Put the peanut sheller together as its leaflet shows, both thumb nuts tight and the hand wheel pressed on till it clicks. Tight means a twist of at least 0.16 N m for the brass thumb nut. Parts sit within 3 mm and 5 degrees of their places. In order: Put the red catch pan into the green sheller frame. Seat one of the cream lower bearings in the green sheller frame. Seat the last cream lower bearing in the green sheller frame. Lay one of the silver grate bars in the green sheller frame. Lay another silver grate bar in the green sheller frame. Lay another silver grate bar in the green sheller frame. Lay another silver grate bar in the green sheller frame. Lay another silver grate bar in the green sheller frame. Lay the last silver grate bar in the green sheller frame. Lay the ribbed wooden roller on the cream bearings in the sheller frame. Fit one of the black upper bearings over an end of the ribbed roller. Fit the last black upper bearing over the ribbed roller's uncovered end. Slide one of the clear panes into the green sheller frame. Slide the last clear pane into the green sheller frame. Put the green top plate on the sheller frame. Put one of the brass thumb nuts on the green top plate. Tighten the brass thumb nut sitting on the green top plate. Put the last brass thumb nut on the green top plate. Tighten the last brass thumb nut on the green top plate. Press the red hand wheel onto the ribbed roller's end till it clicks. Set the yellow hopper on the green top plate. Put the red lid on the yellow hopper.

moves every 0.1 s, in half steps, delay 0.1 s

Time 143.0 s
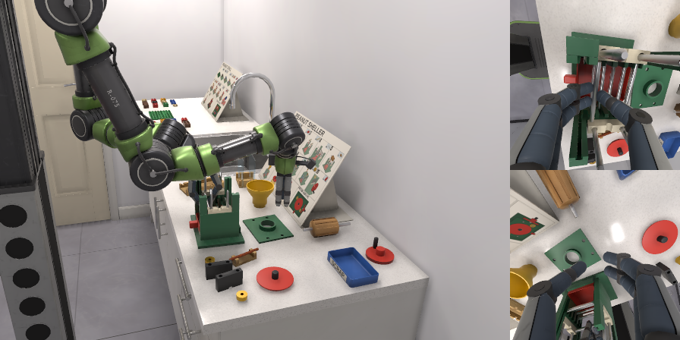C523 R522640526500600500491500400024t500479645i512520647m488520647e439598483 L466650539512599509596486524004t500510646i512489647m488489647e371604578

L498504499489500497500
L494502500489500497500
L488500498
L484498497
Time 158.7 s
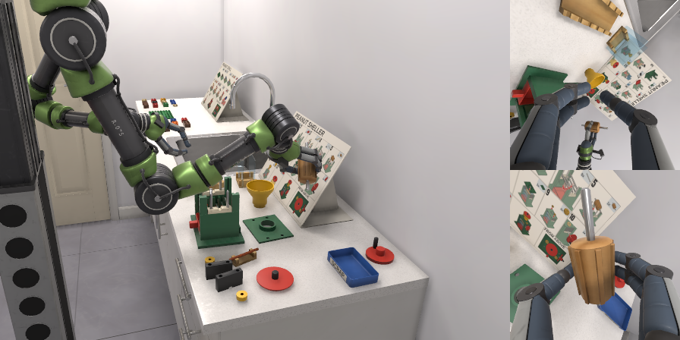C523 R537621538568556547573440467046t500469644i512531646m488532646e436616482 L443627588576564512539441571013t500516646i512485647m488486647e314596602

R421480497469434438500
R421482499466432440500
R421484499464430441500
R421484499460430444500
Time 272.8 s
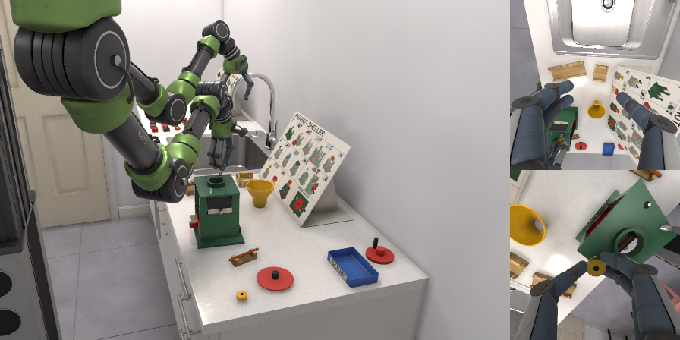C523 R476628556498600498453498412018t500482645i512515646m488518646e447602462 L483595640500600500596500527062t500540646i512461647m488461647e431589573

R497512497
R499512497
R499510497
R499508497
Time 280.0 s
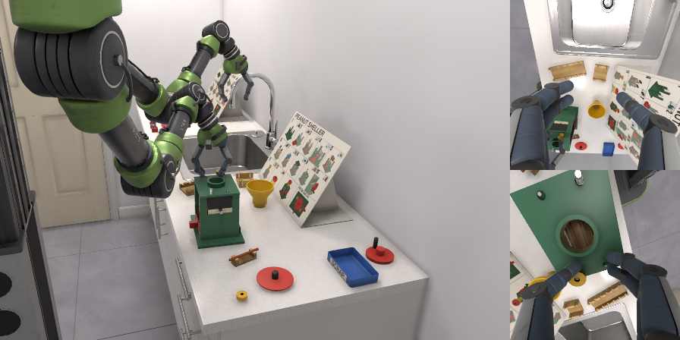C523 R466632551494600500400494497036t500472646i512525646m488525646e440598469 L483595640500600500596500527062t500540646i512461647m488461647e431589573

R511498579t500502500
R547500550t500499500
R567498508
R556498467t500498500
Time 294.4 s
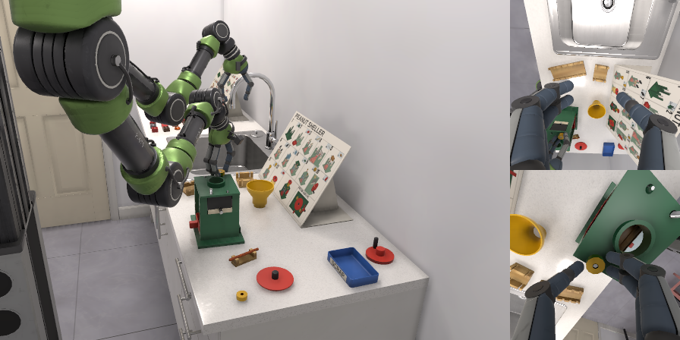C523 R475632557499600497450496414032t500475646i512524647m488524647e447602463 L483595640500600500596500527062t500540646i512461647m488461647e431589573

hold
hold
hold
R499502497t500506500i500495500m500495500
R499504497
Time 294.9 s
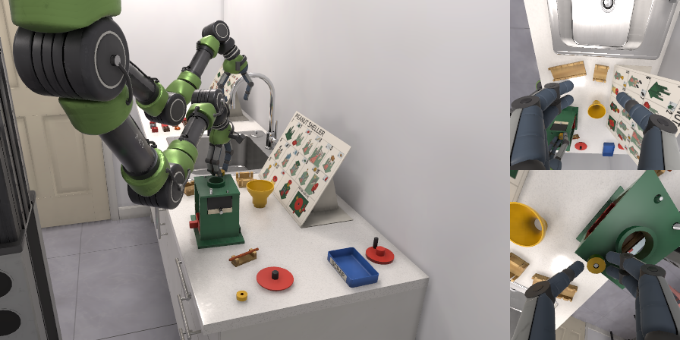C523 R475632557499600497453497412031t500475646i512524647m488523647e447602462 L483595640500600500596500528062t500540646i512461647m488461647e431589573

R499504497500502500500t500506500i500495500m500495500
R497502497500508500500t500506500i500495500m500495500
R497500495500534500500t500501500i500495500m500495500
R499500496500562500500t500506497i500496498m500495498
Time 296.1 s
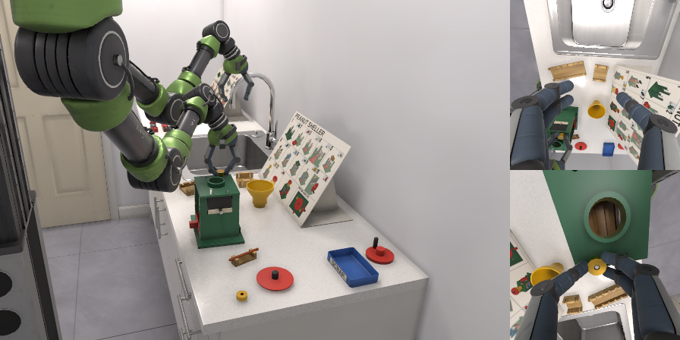C523 R476633556496600501400496500016t500484644i512517646m488516646e444593473 L483595640500600500596500527062t500540646i512461647m488461647e431589573

R497496495498572499500
R497496495498540499500
hold
hold
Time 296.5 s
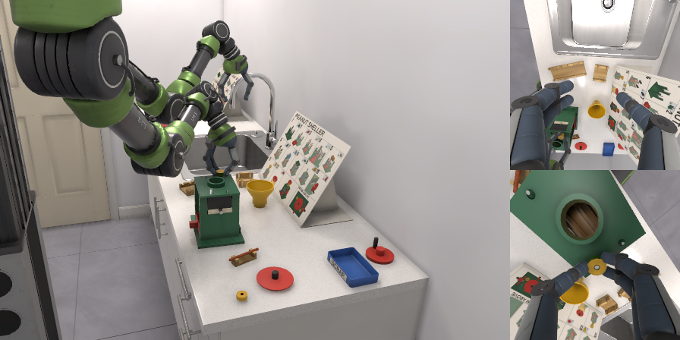C523 R476633556497600501408497538016t500484644i512517646m488516646e445589477 L483595640500600500596500527062t500540646i512461647m488461647e431589573

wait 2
R497496497t500515494i500488496m500488496
Rt500499500i500499500m500499500
Rt500499500i500501500m500501500
Rt500498500i500503500m500503500
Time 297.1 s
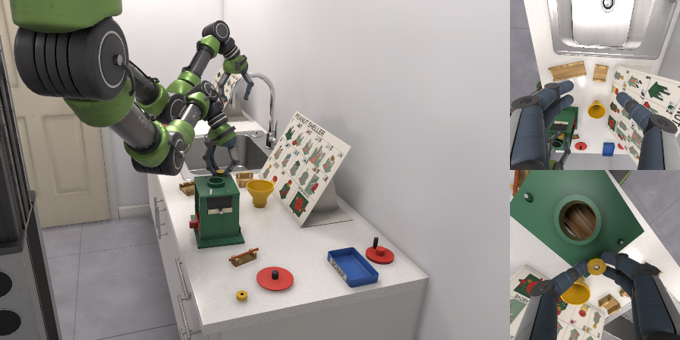C523 R476633556497600501408497539020t500481645i512518646m488518647e445589477 L483595640500600500596500527062t500540646i512461647m488461647e431589573

R499496497t500498500i500504500m500504500
R499494497500494500500t500496500i500505500m500505500
R499494497500460500500t500495500
R499496497500420500500m500503500
R499496497502388501500
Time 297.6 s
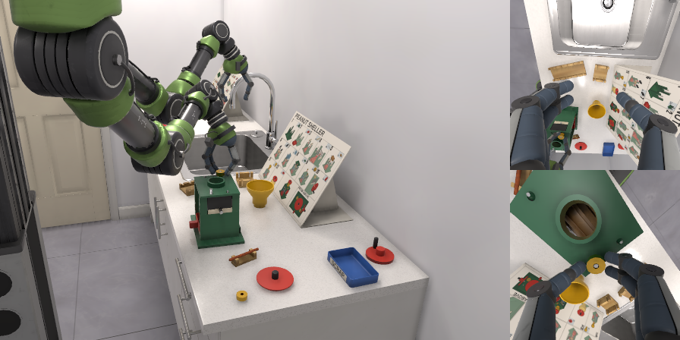C523 R476633556496600501404496528030t500476645i512523646m488523647e445591475 L483595640500600500596500527062t500540646i512461647m488461647e431589573

R499496497503374499500
R501496498503372499500
R501498498501370498500
R501498498501370498500
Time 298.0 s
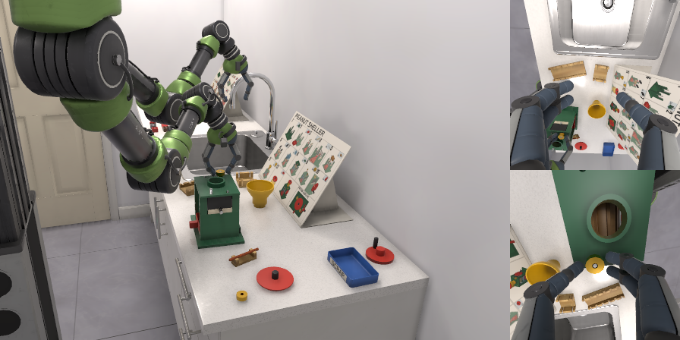C523 R475632556496600498409496460032t500475645i512524646m488524647e445599467 L483595640500600500596500527062t500540646i512461647m488461647e431589573

R498498499503378499500
R500498500504412499500
hold
R499498497
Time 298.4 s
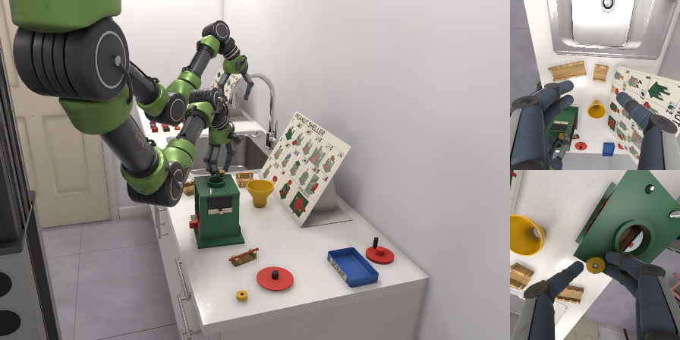C523 R475632557498600497450496414032t500475645i512524646m488524647e447602463 L483595640500600500596500527062t500540646i512461647m488461647e431589573

hold
R497498497500498500500
R499498496
hold
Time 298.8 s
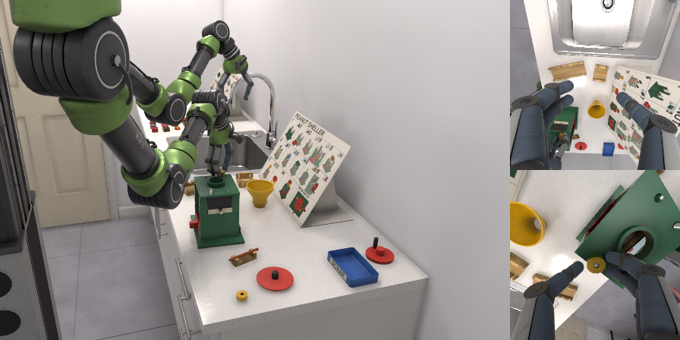C523 R475632557498600497453497412032t500475645i512524646m488524647e447602462 L483595640500600500596500527062t500540646i512461647m488461647e431589573

hold
R499502497t500504500i500496500m500495500
R499504497500502500500
Rt500504500i500496500m500495500
R499502497500508500500t500504500i500496500m500495500
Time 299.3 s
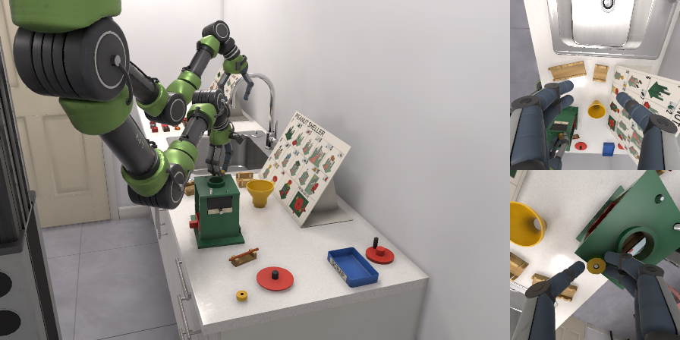C523 R475633557498600497453497412025t500478645i512521646m488520647e447602462 L483595640500600500596500527062t500540646i512461647m488461647e431589573

R499500496500534500500t500504500i500496500m500495500
R499498496500564500500t500504500i500499500m500499500
R499498496500586500500t500510497i500493498m500492497
R499498496500598500500t500521490i500485494m500483493
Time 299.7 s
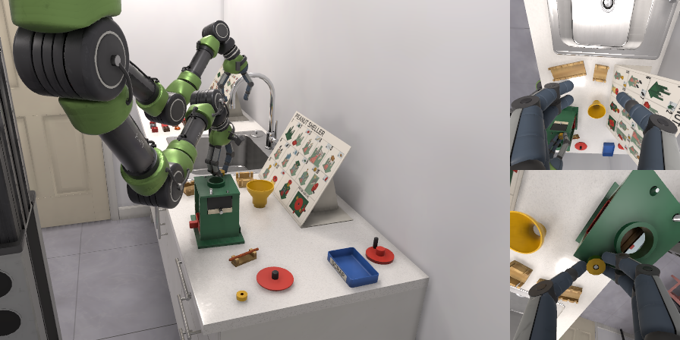C523 R476633556497600497435496424021t500480646i512518646m488518647e446601464 L483595640500600500596500527062t500540646i512461647m488461647e431589573

R499498496501602498500t500530483i500478490m500475488
R499498496501604498500t500528484i500480491
R497496497501604498500m500473488
R497496497501604498500t500526486m500472487
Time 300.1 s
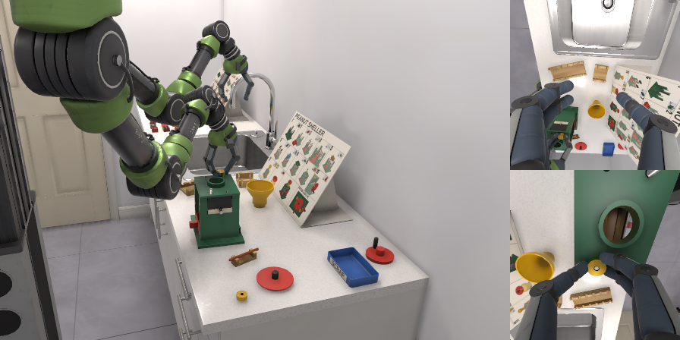C523 R476633556496600499404496471015t500484643i512514645m488518647e444597469 L483595640500600500596500527062t500540646i512461647m488461647e431589573

R497496497498606499500t500526487
R497496497498600499500
R496496499498574499500
hold
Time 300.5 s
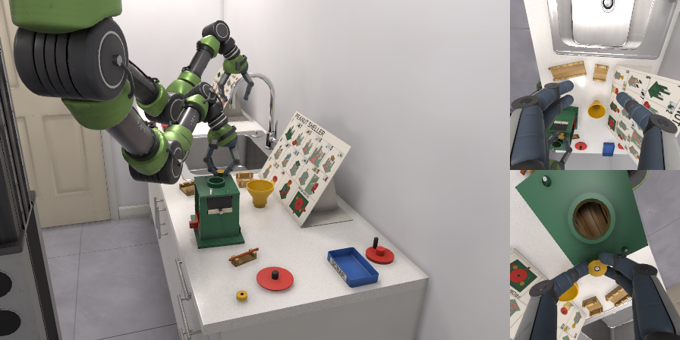C523 R476633555496600501404496527015t500484643i512512644m488519647e445590476 L483595640500600500596500527062t500540646i512461647m488461647e431589573

Ri500487494m500470486
hold
Ri500490495
hold
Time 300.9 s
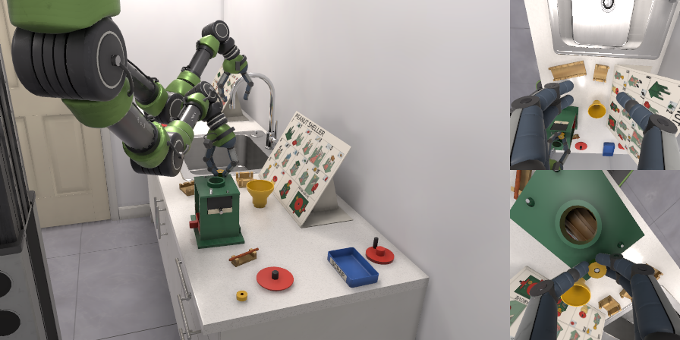C523 R475633555497600501408497539013t500484643i512510644m488519647e445589477 L483595640500600500596500527062t500540646i512461647m488461647e431589573

Rt500514494i500495498m500484494
Rt500499500i500499500m500499500
Rt500499500i500501500m500501500
Rt500498500i500502500m500502500
Rt500497500i500504500m500503500
Rt500494501i500511501m500505500
R501482503t500492501i500515501
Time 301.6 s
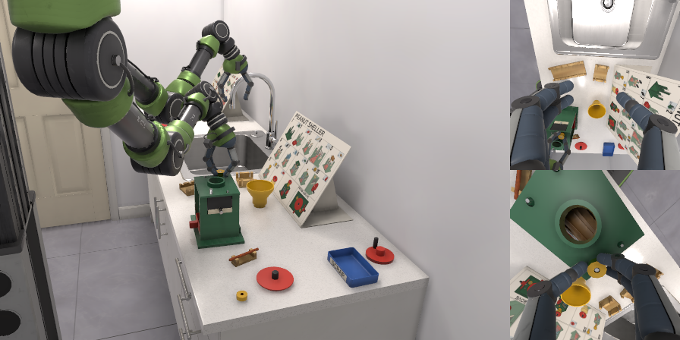C523 R475633555497600501408497539023t500479644i512514645m488523647e445589477 L483595640500600500596500527062t500540646i512461647m488461647e431589573

R502460501502496501500t500495501i500515502
R504446472500482500500
R511446430499462502500t500499501i500502501
R520466389499448502500
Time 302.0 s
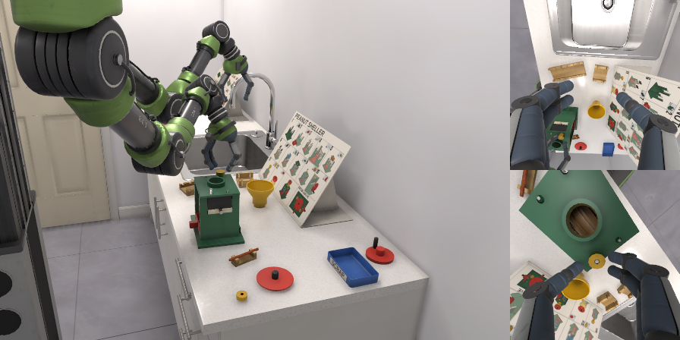C523 R476627553497600501405496531036t500474645i512528646m488526647e445592475 L483595641500600500596500528062t500540646i512461647m488461647e431589573

R527490360499442502500i500498500
R530512348499444502500
R531528346499448502500i500499500
R530538348499452502500
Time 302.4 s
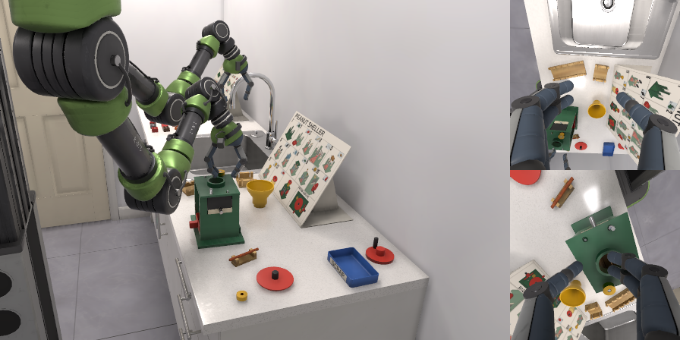C523 R481626533495600500400495503036t500473646i512526646m488526647e445604460 L483595640500600500596500527062t500540646i512461647m488461647e431589573

R530544350499456502500
R530548350499460502500
R529552352499464502500
R529556352499468502500
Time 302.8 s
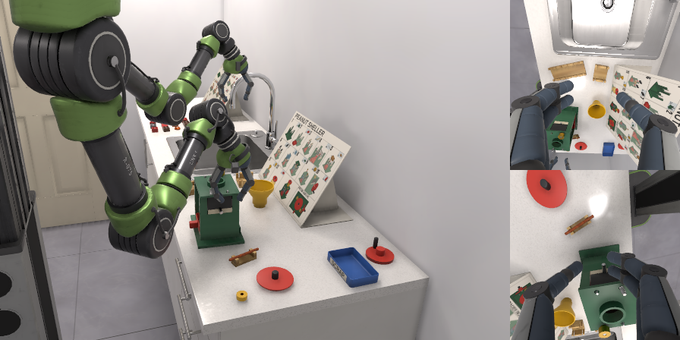C523 R487635505494600499403494476035t500474646i512526646m488526647e442617431 L483595640500600500596500527062t500540646i512461647m488461647e431589573

R528560354500472500500
R527566358500480500500
R526570362500488500500
R524576367
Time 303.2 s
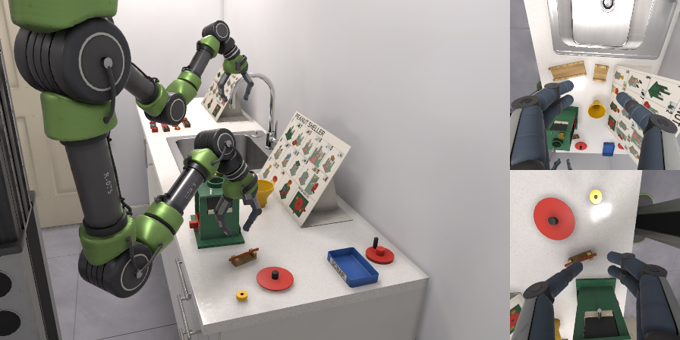C523 R492645482493600498407493464035t500474646i512526646m488526647e434621410 L483595640500600500596500527062t500540646i512461647m488461647e431589573

R522584373
R518586393
R513582418
R507564450
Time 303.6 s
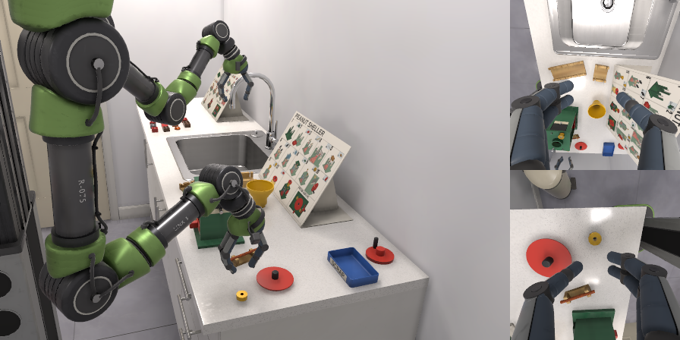C523 R495657465493600498407493463035t500474646i512526646m488526647e425620400 L483595640500600500596500527062t500540646i512461647m488461647e431589574

R504538474
hold
hold
hold
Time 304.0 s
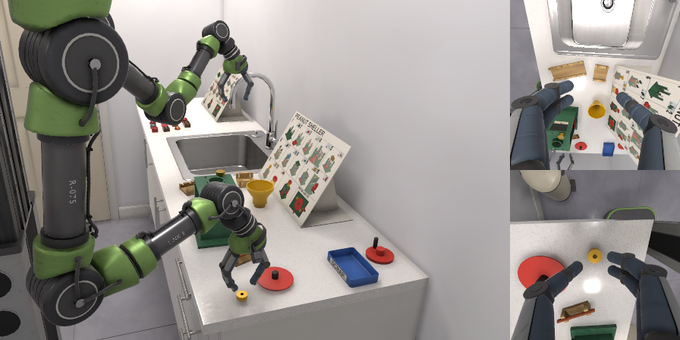C523 R496664461493600498407493463035t500474646i512526646m488526647e421619397 L483595640500600500596500527062t500540646i512461647m488461647e431589574

hold
R499522497
R498542499
R498554499
R498548499
